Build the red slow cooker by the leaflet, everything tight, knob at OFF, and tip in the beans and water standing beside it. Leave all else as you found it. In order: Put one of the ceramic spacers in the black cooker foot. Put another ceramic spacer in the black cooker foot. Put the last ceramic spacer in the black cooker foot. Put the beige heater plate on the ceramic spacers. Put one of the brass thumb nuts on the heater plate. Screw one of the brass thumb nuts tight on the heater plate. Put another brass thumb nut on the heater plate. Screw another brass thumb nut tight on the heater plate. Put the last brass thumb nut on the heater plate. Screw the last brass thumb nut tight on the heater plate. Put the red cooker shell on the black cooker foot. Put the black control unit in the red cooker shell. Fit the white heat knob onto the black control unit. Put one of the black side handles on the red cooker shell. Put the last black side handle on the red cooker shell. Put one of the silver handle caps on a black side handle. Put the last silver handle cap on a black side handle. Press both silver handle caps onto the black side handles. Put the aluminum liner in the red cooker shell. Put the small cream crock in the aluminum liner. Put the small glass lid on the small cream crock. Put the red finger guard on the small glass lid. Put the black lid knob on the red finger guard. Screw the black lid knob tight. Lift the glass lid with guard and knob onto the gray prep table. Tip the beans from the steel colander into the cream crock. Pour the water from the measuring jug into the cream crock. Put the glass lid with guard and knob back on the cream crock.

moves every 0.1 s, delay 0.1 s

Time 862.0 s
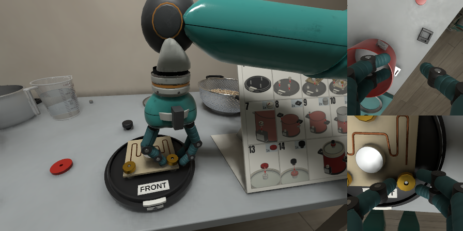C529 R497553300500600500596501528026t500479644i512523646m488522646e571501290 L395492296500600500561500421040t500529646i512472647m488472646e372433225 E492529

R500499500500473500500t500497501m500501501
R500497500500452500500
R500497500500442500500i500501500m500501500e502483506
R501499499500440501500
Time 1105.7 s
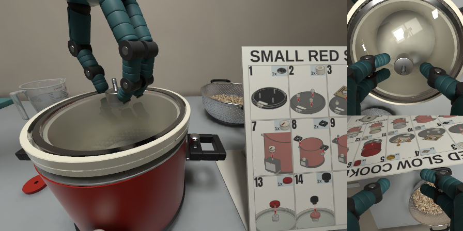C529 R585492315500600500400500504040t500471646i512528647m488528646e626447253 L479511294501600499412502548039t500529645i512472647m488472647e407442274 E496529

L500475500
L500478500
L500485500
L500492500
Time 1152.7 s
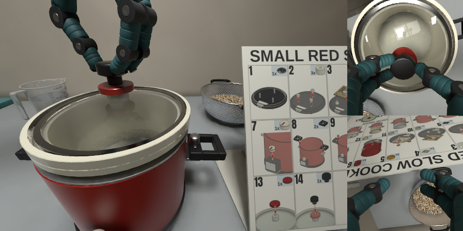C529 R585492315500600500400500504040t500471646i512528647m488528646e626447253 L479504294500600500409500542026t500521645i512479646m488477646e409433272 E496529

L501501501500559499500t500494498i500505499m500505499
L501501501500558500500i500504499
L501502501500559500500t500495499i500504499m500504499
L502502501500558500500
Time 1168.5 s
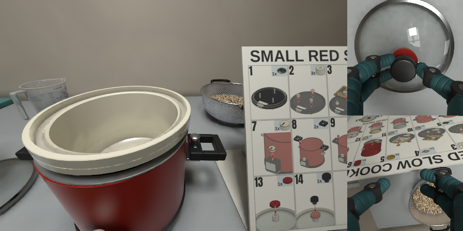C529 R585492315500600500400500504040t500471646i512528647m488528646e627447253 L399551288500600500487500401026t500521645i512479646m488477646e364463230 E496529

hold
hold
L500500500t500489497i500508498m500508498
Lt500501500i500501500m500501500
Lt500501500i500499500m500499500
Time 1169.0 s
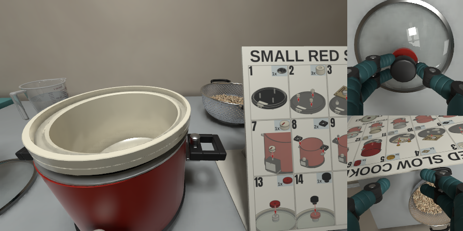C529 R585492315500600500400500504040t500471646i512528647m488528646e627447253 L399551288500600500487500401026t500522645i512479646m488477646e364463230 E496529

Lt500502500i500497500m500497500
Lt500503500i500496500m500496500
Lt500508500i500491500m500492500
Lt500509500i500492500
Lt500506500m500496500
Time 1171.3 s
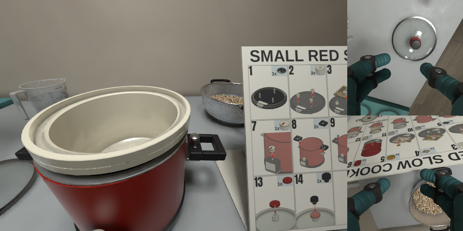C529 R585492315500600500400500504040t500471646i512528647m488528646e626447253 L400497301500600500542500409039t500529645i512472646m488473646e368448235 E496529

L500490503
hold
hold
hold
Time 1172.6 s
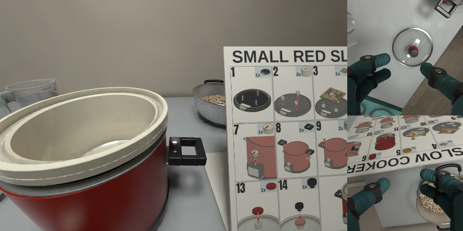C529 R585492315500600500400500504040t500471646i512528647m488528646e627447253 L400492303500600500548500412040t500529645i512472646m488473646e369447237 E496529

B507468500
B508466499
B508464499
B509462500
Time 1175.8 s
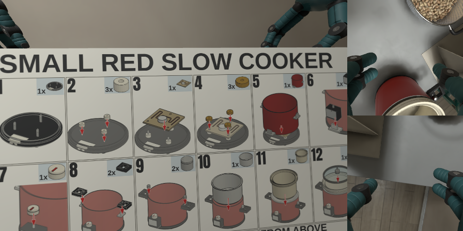C529 R559507331469595497481497598075t500453646i512546647m488546646e616456269 L420505327537593502583467455075t500547645i512454646m488454646e378459255 E496529

R469519520481543510500e483511517 L531537538489476482500
R469519521479543510500e481513517 L528535535488479483500
R469520521477543510500 L524532530489482485500
R469518521475541510500 L516524521493488490500
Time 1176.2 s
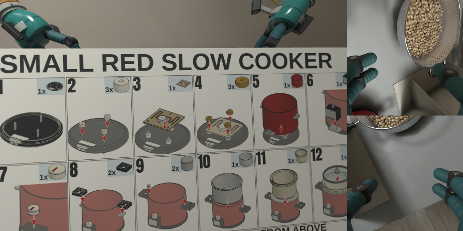C529 R545515340453588495542527587076t500453646i512546647m488546646e609462277 L434521342560580503580441492076t500547645i512454646m488454646e389472267 E496529

R469520519473539509500 L509520510497494495500
R470520519473537509500 L503512503499498499500
R472518518474534508500 L500504501
R482518512482523505500
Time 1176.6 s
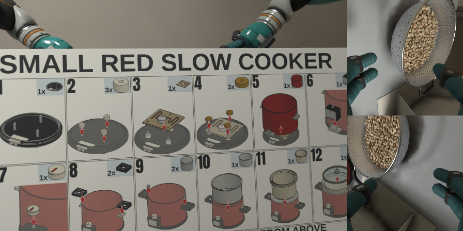C529 R531523349439579494573560534076t500453646i512546647m488546646e598470284 L439530348567574505574433506076t500547645i512454646m488454646e396479271 E496529

R491516506491512502500
R497509502
R499503500500501501500
hold
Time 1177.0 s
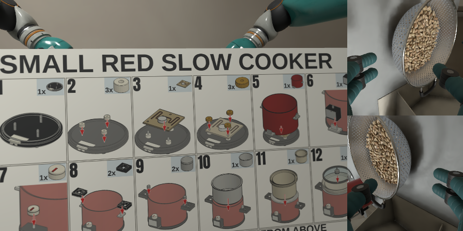C529 R525529352434575494574567506076t500453646i512546647m488546646e592475286 L439530348566575505574433506076t500547645i512454646m488454646e396479271 E496529

R500500500
R499501500 L501501500
R494507500e496499502 L505507500
R487513500 L509514500
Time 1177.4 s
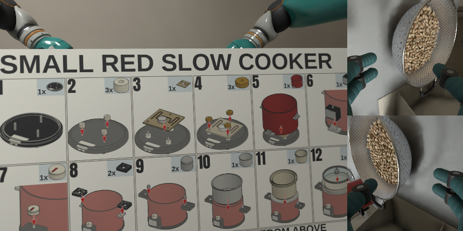C529 R525529352433574495574567506076t500453646i512546647m488546646e593475286 L439530348566575505574433506076t500547645i512454646m488454646e396479271 E496529

R482518500 L512520500500500499500
R481521500500500499500 L513522500
R481522499 L514523499
R481521499 L513521500
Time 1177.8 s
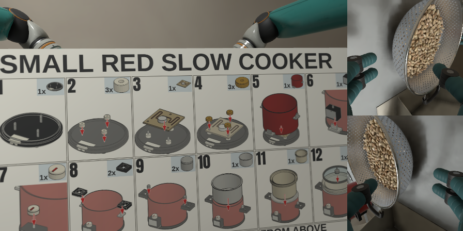C529 R519536352433574495574567506076t500453646i512546647m488546646e588478288 L443537348567574505574433506076t500547645i512454646m488454646e398483272 E496529

R485520499 L511519500
R489517500 L508517501
R492515500 L507514501
R493515499 L507514500
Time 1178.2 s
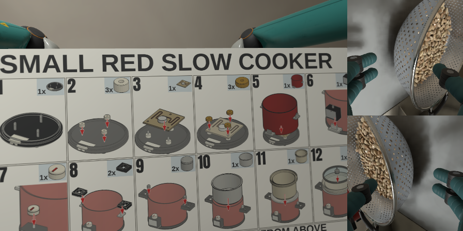C529 R512545352434575495574567506076t500453646i512546647m488546646e581484289 L449546348567574505574433506076t500547645i512454646m488454646e402488273 E496529

R494515500 L506514500
R494513500 L505513500
R496508500 L503507500
L501502500
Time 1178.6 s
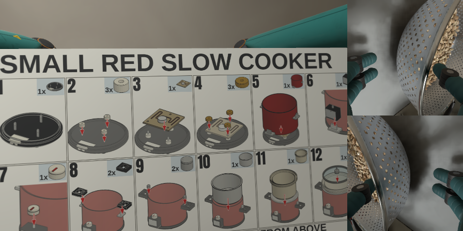C529 R509551351434575495574567506076t500453646i512546647m488546646e578487289 L451552348567574505574433506076t500547645i512454646m488454646e404491273 E496529

hold
hold
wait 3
R500501500
hold
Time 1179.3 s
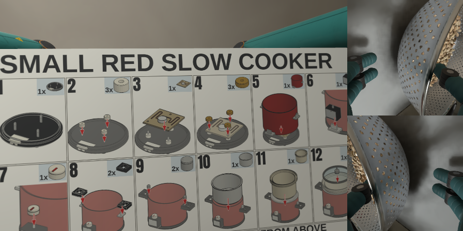C529 R509552352434575495574567506076t500453646i512546647m488546646e578488289 L451552348567574505574433506076t500547645i512454646m488454646e405491273 E496529

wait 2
Rt500504500i500496500m500495500 Lt500495500i500504500m500504500
Rt500505500i500495500 Li500505500m500505500
Ri500495500m500495500 Lt500495500i500505500m500505500
Rt500504500i500495500m500495500 Lt500495500i500505500m500505500
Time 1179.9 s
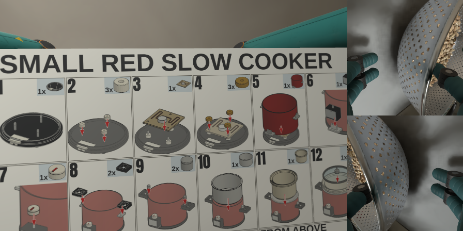C529 R509552351434575495574567506070t500456646i512543647m488543646e578488289 L451552348567574505574433506070t500544645i512457646m488457646e405491273 E496529

Rt500504500i500495500m500495500 Lt500495500i500505500m500505500
Rt500505500i500495500m500495500 Lt500495500i500505500m500505500
Rt500505500i500495500m500495500 Lt500495500i500505500m500505500
Rt500505500i500495500m500495500 Lt500495500i500505500m500505500
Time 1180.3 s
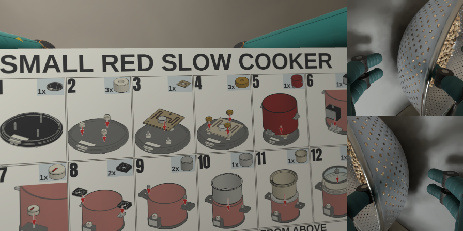C529 R509552351434575495574567506060t500461646i512538647m488537646e578488289 L451552348567574505574433506059t500538645i512462646m488462646e404491273 E496529

Rt500505500i500495500m500495500 Lt500495500i500505500m500505500
Rt500505500i500495500m500495500 Lt500495500i500505500m500505500
Rt500506500i500495500m500495500 Lt500495500i500505500m500505500
Rt500506500i500495500m500495500 Lt500495500i500505500m500505500
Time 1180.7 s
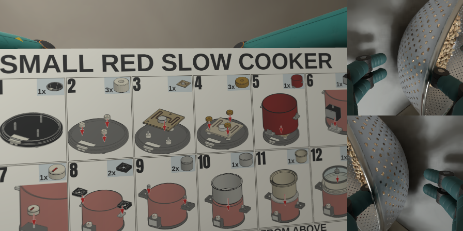C529 R509552352434575495574567506048t500466646i512532647m488532646e578488289 L451552348567574505574433506047t500532645i512468647m488468647e404491273 E496529

Rt500506500i500495500m500495500 Lt500495500i500505500m500505500
Rt500506500i500495500m500495500 Lt500495500i500505500m500505500
Rt500506500i500495500m500495500 Lt500495500i500505500m500505500
Rt500506500i500495500m500495500 Lt500495500i500505500m500505500
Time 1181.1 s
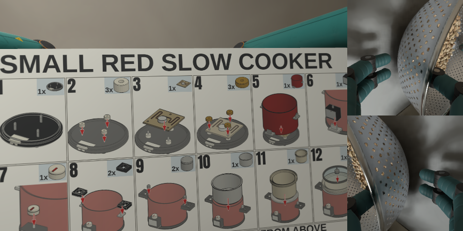C529 R509552352434575495574567506035t500474646i512526647m488526646e578488289 L451552348567574505574433506036t500526645i512474647m488474647e405491273 E496529

Rt500506500i500495500m500495500 Lt500495500i500505500m500505500
Rt500506500i500495500m500495500 Lt500495500i500505500m500505500
Rt500506500i500495500m500495500 Lt500495500i500505500m500505500
Rt500506500i500495500m500495500 Lt500495500i500505500m500505500
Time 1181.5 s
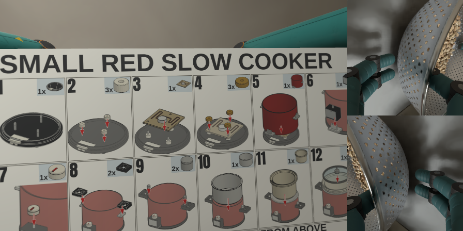C529 R509552352434575495574567506022t500481646i512521647m488520646e578488289 L451552348567574505574433506024t500520645i512479647m488479647e405491273 E496529

Rt500506500i500495500m500495500 Lt500495500i500505500m500505500
Rt500500499i500495500m500495500 Lt500495500i500505500m500505500
Rt500499499i500495500m500495500 Lt500495500i500505500m500505500
Ri500495500m500495500 Lt500498500i500505500m500505500
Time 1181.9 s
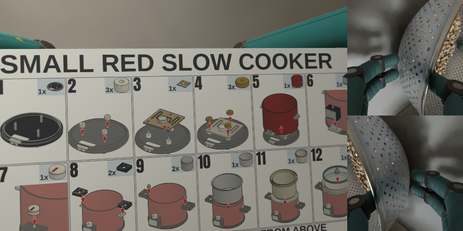C529 R509552351434575495574567506012t500486646i512515647m488514646e578488289 L451552348567574505574433506012t500514645i512485647m488485647e405491273 E496529

Ri500495500m500495500 Lt500501500i500505500m500505500
Ri500495500m500495500 Li500505500m500505500
Ri500494500m500495500 Li500501500m500502500
Ri500497500m500498500 Lt500488495i500507497m500507497
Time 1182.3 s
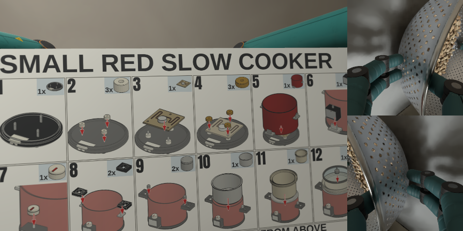C529 R509552351434575495574567506008t500484645i512509647m488509647e578488289 L451552348567574505574433506007t500514646i512490647m488490647e405491273 E496529

Rt500509497i500494497m500495497 Lt500476488i500515492m500515492
Rt500520491i500487493m500487493 Lt500470483i500522488m500522488
Rt500528484i500480488m500480489 Lt500474484
Lt500474485i500522488m500522488
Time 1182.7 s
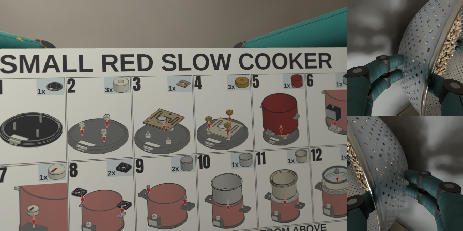C529 R509552351434575495575566506001t500487644i512505646m488505645e578488289 L451552348566575505574433506001t500510644i512491646m488491646e405490273 E496529

Rt500526485i500480489m500480489
hold
Rm500481490
hold
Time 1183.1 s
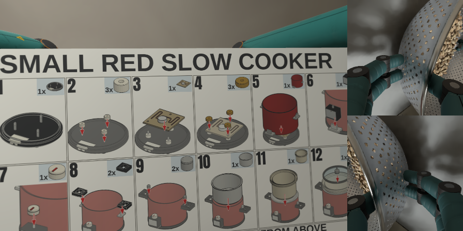C529 R508552351435575495575566506000t500488644i512505645m488505645e577487289 L451552348566575505575434506001t500509644i512491646m488491646e405490273 E496529

hold
R501491500 L499491500
R501481500 L499481500
R501468500 L499468500
R501460500e512477500 L499460499
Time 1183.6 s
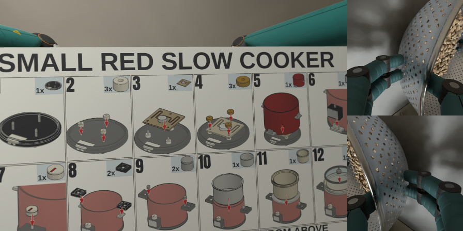C529 R508548351435576495576565506000t500488644i512505645m488505645e579485289 L451548348565576505575435506001t500509644i512491646m488491646e403489273 E496529

R501457499e511475500 L499457499
R501455500e511476500 L499456500
R501454500e510478499 L498454500e491476499
R501455500e508479499 L498455499
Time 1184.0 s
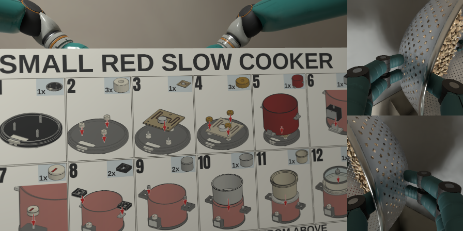C529 R509531351435576495576565506000t500488644i512505645m488505645e583475290 L451531348565575505575434506001t500509644i512491646m488491646e399481273 E496529

R500453500e506478499 L498453500
R501454500e505479498 L498454499
R501454500e504480498 L499455499
R501454500e502480498 L499454500
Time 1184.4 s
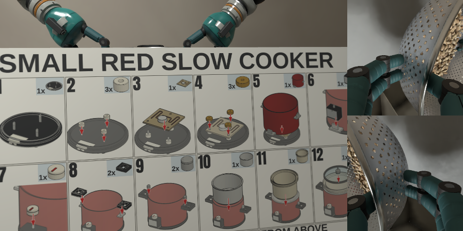C529 R508513351435576495576565506000t500488644i512505645m488505645e585466290 L451513348565575505575434506001t500509644i512491646m488491646e397471273 E496529

R501454500500501503500e502479497 L499454499
R501454498 L499454497
R503455494 L501455494
R505456490 L503457490500501498500
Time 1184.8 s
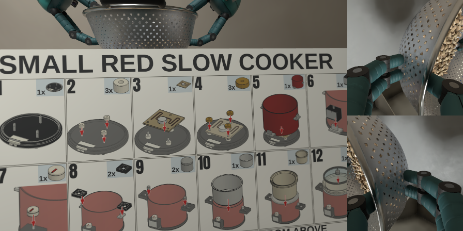C529 R509494350435576495576565506000t500488644i512505645m488505645e586455288 L451494347565575505575434506001t500509644i512491646m488491646e397460272 E496529

R508458483 L506460483
R510462476 L508464475
R512470470 L510471469t500476486m500522488
R514476467 L512477465
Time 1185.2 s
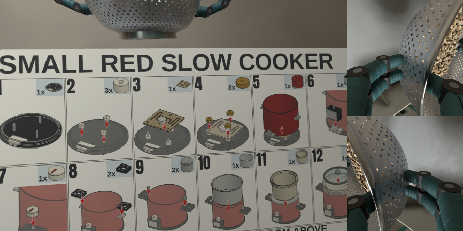C529 R512480341435576495576565506000t500488644i512505645m488505645e594448283 L455480338565576505575435505001t500509644i512491646m488491646e392454268 E496529

R514484466e533490478 L512485465
R513489468 L511491468
R511493475 L509495474
R508494482 L506496481
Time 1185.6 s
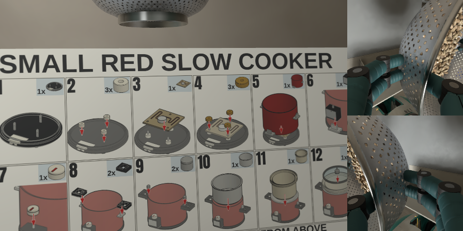C529 R518477328435576495576565506000t500488644i512505645m488505645e606445276 L460476326565575505575434505001t500509644i512491646m488492646e385452261 E496529

R505496491 L503497490
R502496497
hold
hold
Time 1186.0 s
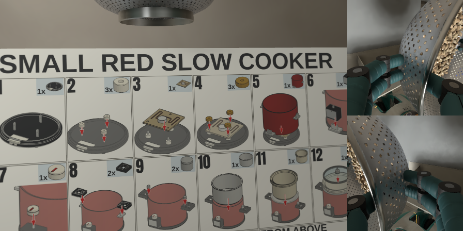C529 R519477325435576495576565506000t500488644i512505645m488505645e607444274 L461476323565575505575434505001t500509644i512491646m488492646e384452260 E496529

hold
B499501500
B498505500
B497509500
B495513500
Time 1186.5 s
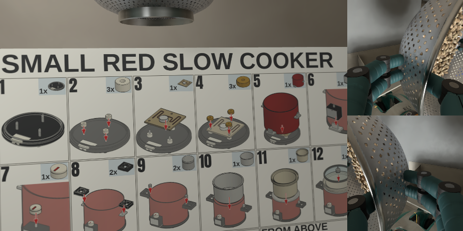C529 R519477325435576495576565506000t500488644i512505645m488505645e607444274 L461476323565576505575434505001t500509644i512491646m488492646e384452260 E496529

B493516500
B492519500
R501495499 B491522500
B490525500
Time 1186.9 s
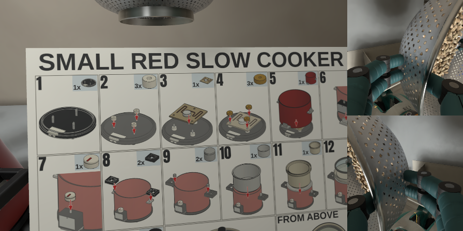C529 R519476325435576495576565506000t500488644i512505645m488505645e608444275 L461476323566575505575434505000t500509644i512491646m488492646e385452261 E496529

B489528500
B488531499
B486533499
B485535500
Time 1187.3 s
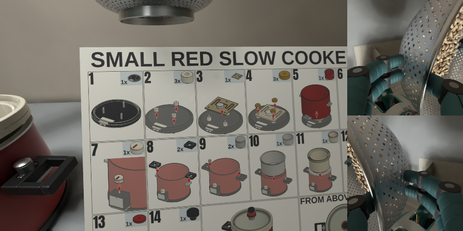C529 R519476325435576495576565506000t500488644i512505645m488505645e607444274 L461476323566575505575434505000t500509644i512491646m488492646e384452260 E496529

R501496499 L498497499500500498500 B485536500
B485537500
L499498500 B485538500
B484539500
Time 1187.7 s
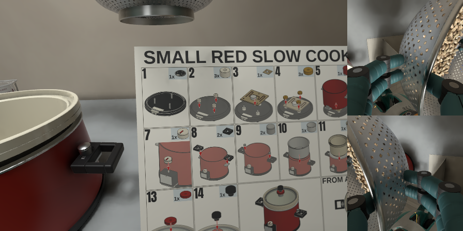C529 R519476325435576495576565506000t500488644i512505645m488505645e607444274 L461476323566575505575434505000t500509644i512491646m488492646e384452260 E496529

B484540500
B484540500
B484539499
B485538499
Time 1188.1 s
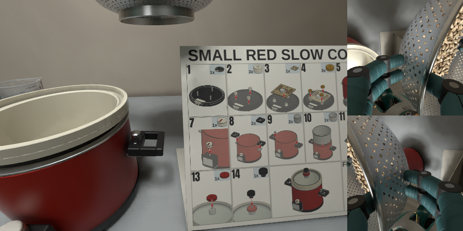C529 R519476325436576495576565506000t500488644i512505645m488505645e609444275 L461476323566575505575434505000t500509644i512491646m488492646e386452261 E496529

B485537500
B486535500
B486534500
B487532500
